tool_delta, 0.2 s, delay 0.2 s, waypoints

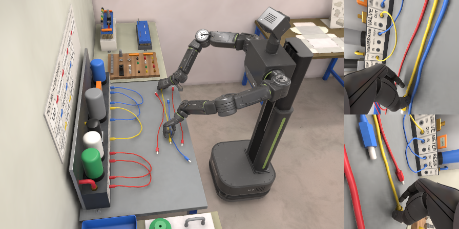R -27 1267 1565, -18 82 54, -95 0 -32, 11, tips 13 22 105, 12 57 105, 5 36 62, -8 34 55, -18 33 49. L 25 1265 1129, -2 82 -57, 100 0 -3, 11, tips 11 -23 104, 13 -56 106, 5 -37 62, -9 -34 55, -18 -33 50. Base. Camera 1279, 3 69 72, 100 -4 0

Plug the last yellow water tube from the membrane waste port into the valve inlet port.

R501500501t500500500i500500500m500501500r500501500l500500499 L501503503501501501501t503502501i500500499m500499500r500500500l501500499 B499500500
